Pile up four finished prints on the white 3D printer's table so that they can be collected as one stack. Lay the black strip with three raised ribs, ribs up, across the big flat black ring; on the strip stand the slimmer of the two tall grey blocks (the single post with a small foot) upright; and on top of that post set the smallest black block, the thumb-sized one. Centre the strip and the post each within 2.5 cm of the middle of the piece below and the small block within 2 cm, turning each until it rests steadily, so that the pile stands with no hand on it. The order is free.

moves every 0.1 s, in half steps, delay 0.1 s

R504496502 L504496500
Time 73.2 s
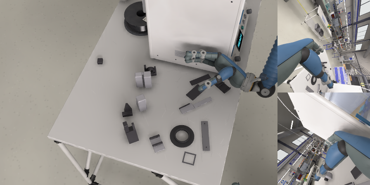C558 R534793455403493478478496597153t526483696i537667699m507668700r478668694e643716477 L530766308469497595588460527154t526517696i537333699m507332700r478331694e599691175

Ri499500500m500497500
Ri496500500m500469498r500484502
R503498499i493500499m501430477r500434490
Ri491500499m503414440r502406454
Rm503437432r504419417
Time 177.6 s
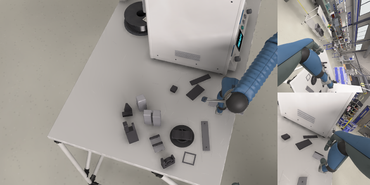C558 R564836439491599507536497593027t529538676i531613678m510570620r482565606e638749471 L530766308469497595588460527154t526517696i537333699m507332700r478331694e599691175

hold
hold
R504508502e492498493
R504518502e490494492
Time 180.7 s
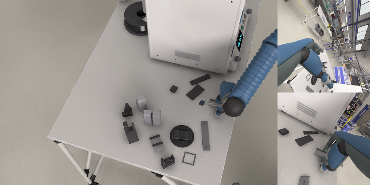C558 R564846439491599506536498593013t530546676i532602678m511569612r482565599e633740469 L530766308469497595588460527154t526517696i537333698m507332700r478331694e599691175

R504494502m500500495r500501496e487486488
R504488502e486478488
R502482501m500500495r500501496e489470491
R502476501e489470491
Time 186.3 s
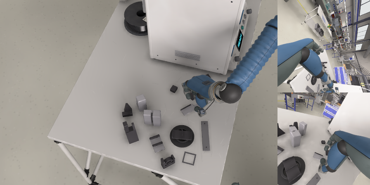C558 R530829433489599498456497590028t529538676i530612679m511570619r482565607e632716467 L530766308469497595588460527154t526517696i537333698m507332700r478331694e600691175

Rt500461522i496542520
Rt499455515i499541511
Rt498464503i501524502
Ri501513498
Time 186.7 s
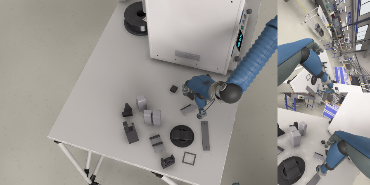C558 R530829433489599498456497590085t529501699i526654700m511570619r482565607e632716467 L530766308469497595588460527154t526517696i537333698m507332700r478331694e600691175

Rt498492498
hold
hold
hold
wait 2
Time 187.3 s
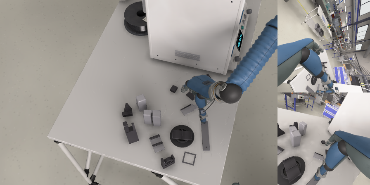C558 R530829433489599498456497590110t526482696i527666698m511570619r482565607e632716467 L530766308469497595588460527154t526517696i537333698m507332700r478331694e600691175

hold
R499496491498500504500t500509502i500497501
R496494477497500507500t500518502i499489502
R491492453495500513500i500488502
R487490436491502518500t500511500i500488501
R483490415488502523500t500509499e479522478
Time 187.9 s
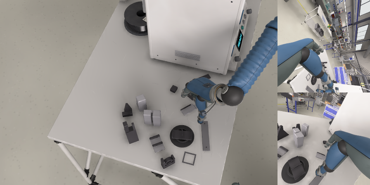C558 R528828426482598495457497590083t526500698i527650702m511570619r482565607e631717466 L530766308469497595588460527154t526517696i537333698m507332700r478331694e600691175

R479488403487502527500t500511500e473530472
R475486393486502529500t500512500i500496498e469532466
R473486392485502531500t500512500i500492499e468536463
R474488390483502530500t500510500i500490500
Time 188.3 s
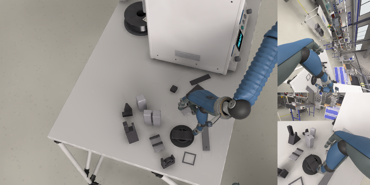C558 R522826406465593487459497591067t526514698i527644700m511570619r482565607e626721460 L530766307469497595587460527154t526517696i537333699m507332700r478331694e600691175

R475488391483502530500t500509500i500488500
R475490391483502530500t500509500i500488500
R474488394485502531500t500508500i500489500e465548447
R478490405486502529500t500508500i500488500
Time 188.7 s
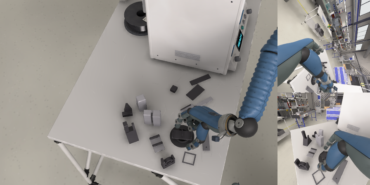C558 R516824386449583480461498592049t526525698i527630700m511570619r482565607e619727452 L530766308469497595588460527154t526517696i537333698m507332700r478331694e600691175

R482492422488500523500t500508500i500488500
R488494443491500518500t500508500i500488500
R492494462493500512500t500498500i500499500
R497496481t500502499i500496499m500500498r500500498
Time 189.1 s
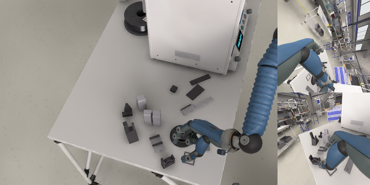C558 R512822374439576476462498593034t527533698i527617700m511570619r482565607e616732446 L530766307469497595588460527154t526517696i537333698m507332700r478331694e600691175

Rt500504500i500496500m500500501r500500499
R504496502499498502500t500505500i500495500m499500500
Ri500499500m500500501r500500501
R504496502t500502500i500498500
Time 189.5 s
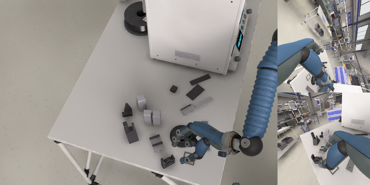C558 R511822372438574475462499592030t527536698i527614700m511570619r482565606e615733444 L530766308469497595588460527154t526517696i537333698m507332700r478331694e600691175

R503498499t500501500i499500500
R494506498t500504500i500497500m500500499r500500499
R487516495t500501500i500499500m500500501r500500501
R474534489t500499500
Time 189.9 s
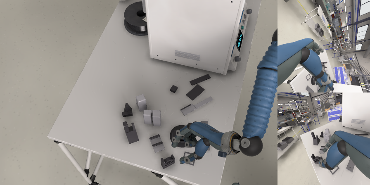C558 R511823372438574475462499592027t527538698i527613700m511570619r482565606e615734444 L530766307469497595588460527154t526517696i537333699m507332700r478331694e600691175

R465546486t500498500r500500501
R465556486e485550457
R469556487
R480548492
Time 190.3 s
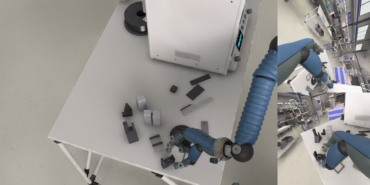C558 R504832369438575475462499592029t527537698i527613700m511570620r482565607e613739438 L530766307469497595587460527154t526517696i537333698m507332700r478331694e600691175

R487538495
R496528498
R500520500
R504512502
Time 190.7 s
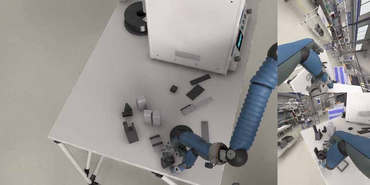C558 R501840368438574475462499592029t527537698i527613700m511570620r482565607e612745434 L530766308469497595588460527154t526517696i537333698m507332700r478331694e599691175

hold
Rt499500500
hold
Rt498500500
Rt498504500i500496500
Ri500495500
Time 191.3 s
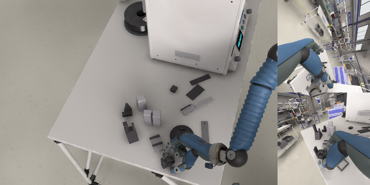C558 R501841368438574475461499592028t528537698i527613700m511570620r482565607e612746434 L530766307469497595588460527154t526517696i537333699m507332700r478331694e599691175

R503498503t499504500
Rt499505500i501495500
R503498503i501495500
Rt499504500i501495500
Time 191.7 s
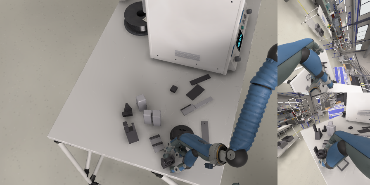C558 R501841368438574475461499592021t528541698i528607700m511570620r482565607e612746434 L530766307469497595588460527154t526517696i537333698m507332700r478331694e599691175

Rt498505500i500495500
Rt498505500i500495500
Rt498505500i500495500
Rt498506499i500495500
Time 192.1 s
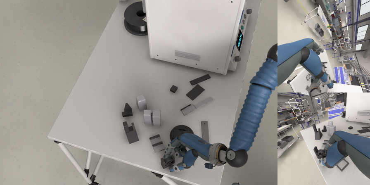C558 R501840368438574475462499592014t528546699i529601700m511570620r482565607e612746434 L530766307469497595588460527154t526517696i537333698m507332700r478331694e599691175

Rt499506499i501495500
Rt499506499i501495500
Rt499500500i500499500
Rt499505498i500495498m500500498r500500498
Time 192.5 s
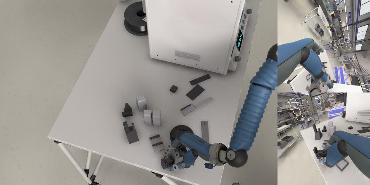C558 R501841368438574475462499592008t528550698i529597700m511570620r482565607e612746434 L530766308469497595588460527154t526517696i537333698m507332700r478331694e599691175

Rt500510497i502489496m500499495r500500495
Rt500515496i502486496m500499495
Ri502487496m500499495r500500495
Rm500500495r500500495
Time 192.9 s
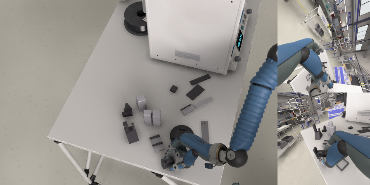C558 R501841368438574475462499592005t528551698i529595700m511569615r482565602e612746434 L530766308469497595588460527154t526517696i537333698m507332700r478331694e599691175

Rm500500495
Rm500500495r500501496
Rm500500495r500501496
hold
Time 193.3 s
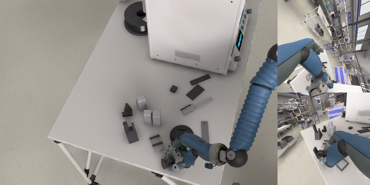C558 R501841368438574475462499592005t528551698i529595699m511569610r482565598e612746434 L530766308469497595588460527154t526517696i537333698m507332700r478331694e599691175

Rm500500495r500501496
hold
Rm500501496r500501497
Rm500502498r500502498
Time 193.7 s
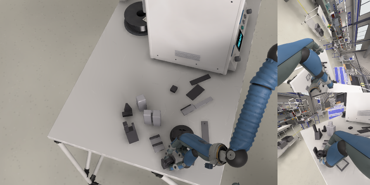C558 R501841368438574475462499592006t528551698i529595699m511570603r482567592e612746434 L530766308469497595588460527154t526517696i537333698m507332700r478331694e599691175

hold
Rm500502499r500502499
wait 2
R502484501
R504468502
R503440503500504500500t501512497i502490497
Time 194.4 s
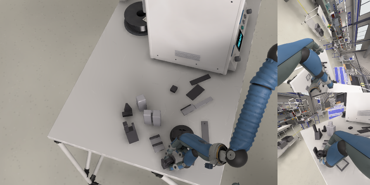C558 R501840368438574475462499592007t527551698i529595699m511572601r481569590e612745434 L530766308469497595588460527154t526517696i537333698m507332700r478331694e599691175

R503420508500508500500t501510498i501491498m500500499r500500499e496466500
R504408532500510500500t501509498i501493498e503460519
R507408561500512500500t501510497i501491497
R507416589500514500500t502512497i502489497
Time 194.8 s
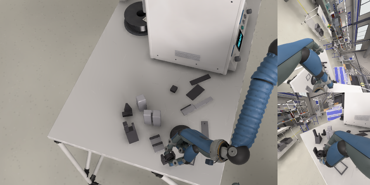C558 R501828370437574478465499594007t527551698i529596700m511572601r481569590e612739436 L530766307469497595588460527154t526517696i537333698m507332700r478331694e599691175

R506424602498514499500t502513496i502487496
R502436611500514500500t502514496
R499444614500514500500e528474553
R495458619500516500500e530486549
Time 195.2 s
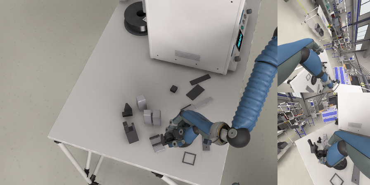C558 R502813390435574484475499597006t527551697i529596700m512572601r482569589e618728450 L530766308469497595588460527154t526517696i537333698m507332700r478331694e599691175

R491470622500516500500
R486484624500516500500t501508498i501491497
R484492623500516500500t501505499i501495498
R484494625502516501500e521506528
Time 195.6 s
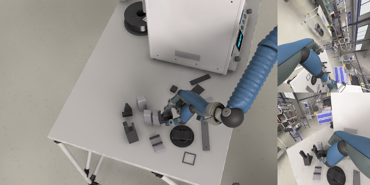C558 R500809409434574489483500599007t527551697i529596700m512572601r482569589e623726457 L530766308469497595588460527154t526517696i537333698m507332700r478331694e599691175

R484496623502516501500t501507498i501493498e520512525
R482500624502516501500t501509498i501492498
R480506624501516503500t501510498i501490498
R477514620501516503500t502511497i502488497
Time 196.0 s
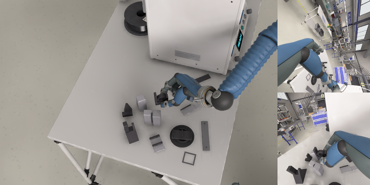C558 R495810435434575496494499600007t527551697i529596700m512572601r482569589e628727463 L530766308469497595588460527154t526517696i537333699m507332700r478331694e600691175

R477522620501516503500t502512497i502487496m500500501
R476530618502516501500t501513497i502486496
R475536615502516501500e491544485
R474538612501516503500t501513496i502487496
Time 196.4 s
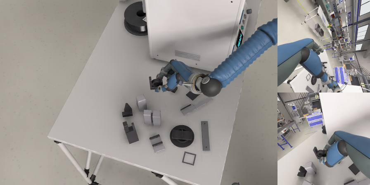C558 R491814455433574502502500600006t528551698i529595700m512572601r481569589e629729464 L530766308469497595587460527154t526517696i537333698m507332700r478331694e600691175

R474538612501516503500
R474542611501516503500
R475546604501516503500
R483558579503514503500
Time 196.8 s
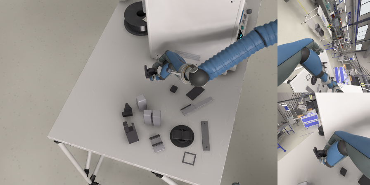C558 R484823478434575508512500599006t527551697i529595700m512572601r482569589e626738460 L530766308469497595587460527154t526517696i537333698m507332700r478331694e600691174

R490564552503512503500
R497558523504510502500
R503542508504508502500
R504522500
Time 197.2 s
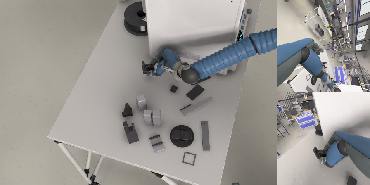C558 R481834488435575512519500598006t527551697i529595700m512572601r481569589e622746453 L530766308469497595587460527154t526517696i537333698m507332700r478331694e600691174

hold
Rt501509498i501492497m500500499
Rt501505499i500495499
hold
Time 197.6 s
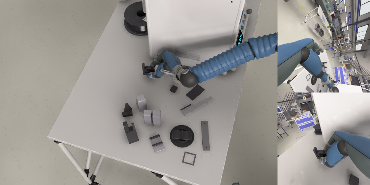C558 R482836488434574514520499598007t527551697i529596700m512572601r481569589e622747452 L530766308469497595588460527154t526517696i537333699m507332700r478331694e600691174

hold
Ri501494498
R505496498
hold
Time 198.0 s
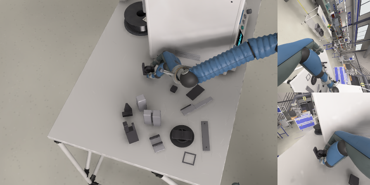C558 R481836488434574514520499598007t528551698i529596700m512572600r481569589e622747452 L530766308469497595588460527154t526517696i537333699m507332700r478331694e600691174

hold
hold
R504508500
R504518500
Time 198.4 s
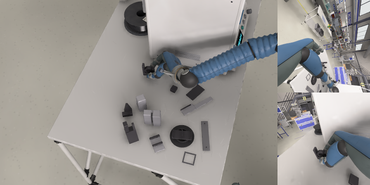C558 R482836488434574514520499598007t528550698i529596700m512572600r481569589e622747452 L530766308469497595588460527154t526517696i537333698m507332700r478331694e600691174

R506524500
R506518502
R506508502
R504500500
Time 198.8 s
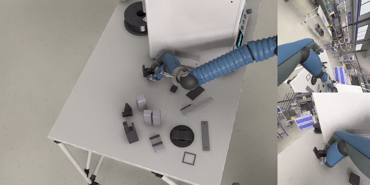C558 R482841488434574514520499598007t528551698i529596700m512572600r481569589e621750450 L530766308469497595588460527154t526517696i537333698m507332700r478331694e600691174

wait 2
Rt500503499i500497499
R504496500t500499500i500499500
Rt500498500i500501500
Rt500497500i500503500
Rt500496500i500504500
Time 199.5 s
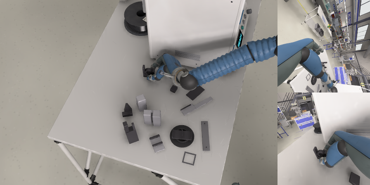C558 R482841488434574514520499598009t528549698i529597700m512572600r481569589e621750450 L530766308469497595588460527154t526517696i537333698m507332700r478331694e600691174

Rt500492500i499510500m500500503r500498504
Rt498489500i498511500m499498511r500498508
Rt498489500m499499508r500499510
Rt498491500m499499512r500499509
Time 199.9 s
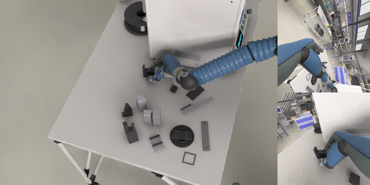C558 R482841488434574514520499598023t528540698i528608700m511570607r482567595e621750450 L530766308469497595588460527154t526517696i537333698m507332700r478331694e600691174

Rt498494500m500500508r500498508
Rm500500508r500498506
R504496500t498494501i499503500
R504484500m500500503r500499502
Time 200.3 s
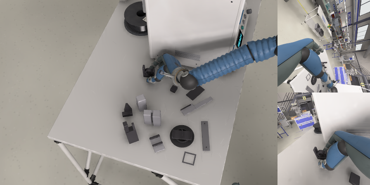C558 R482840488434574514520499598030t527534697i527610700m511570616r482565604e621750450 L530766308469497595588460527154t526517696i537333698m507332700r478331694e600691174

R507470499m500500502
R516448498t499500500i500501500
R529432497t501505500e516466530
R546414488t501506500e524452547
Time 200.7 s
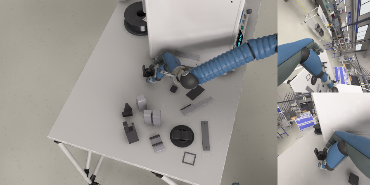C558 R482836487434574514520499598036t525530698i527613700m511570619r482564606e622747453 L529766308469497595588460527154t526517696i537333698m507332700r478331694e600691174

R554408474e532446550
R552420446498498499500e521452534
R547444417e509470515
R538464397497496497500
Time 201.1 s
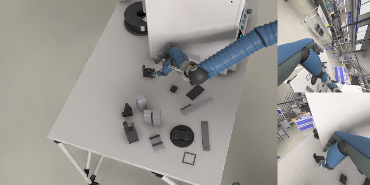C558 R492820480434573514520499598030t526535698i527614700m511570619r482564606e629734465 L530766308470497595588460527154t526517696i537333699m507332700r478331694e600691174

R534470389
R533468388498496499500
R533470386
R535472387499496497500
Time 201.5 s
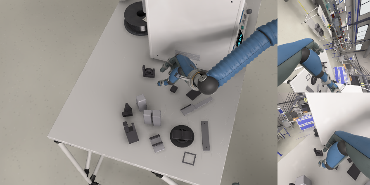C558 R498814460433573513518499598030t526535698i527614700m511570619r482564606e628730464 L529766308470497595588460527154t526517696i537333698m507332700r478331694e600691174

R535472387499496497500e472494467
R535472387e471496465
R533474388498496499500e469498459
R520480387e462504450
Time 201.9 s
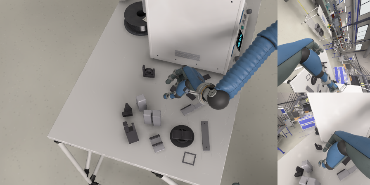C558 R503810442433574512516499599030t526535698i527614700m511570619r482564606e626728460 L530766308469497595588460527154t526517696i537333698m507332700r478331694e600691174

R507492388
R486506401499498497500
R472514420498496499500
R470516447
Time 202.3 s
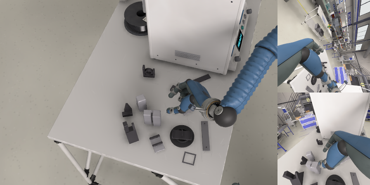C558 R505808422433574511515500599030t526535698i527614700m511570619r482564606e619728451 L530766307469497595588460527154t526517696i537333698m507332700r478331694e599691175

R479510468
R492504488
hold
R504496502
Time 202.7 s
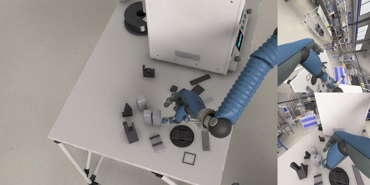C558 R499811414434574509514500599030t526535698i527614700m511570619r482564606e615730444 L530766308469497595588460527154t526517696i537333698m507332700r478331694e599691175

R504496502
hold
hold
hold
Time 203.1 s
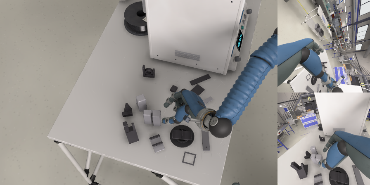C558 R499811413433574509513500599030t526535698i527614700m511570619r482564606e615730444 L530766307469497595588460527154t526517696i537333698m507332700r478331694e599691175

hold
R503496503
hold
R503498503
hold
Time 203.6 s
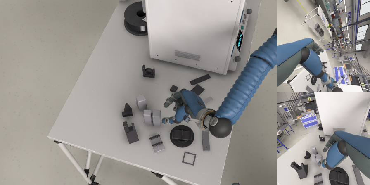C558 R499811414433574509513500599030t526535698i527614700m511570619r482564606e615730444 L530766308469497595588460527154t526517696i537333698m507332700r478331694e599691175

hold
R493504506
R483512510500498500500
R466526519
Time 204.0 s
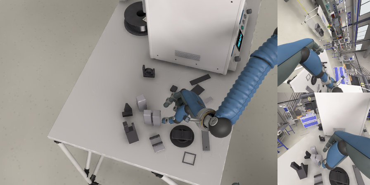C558 R498811414433574509513500599030t526535698i527614700m511570619r482564606e615731443 L530766308469497595588460527154t526517696i537333698m507332700r478331694e599691175

R457534521500496500500
R458538519500496500500
R466534514
R479530509
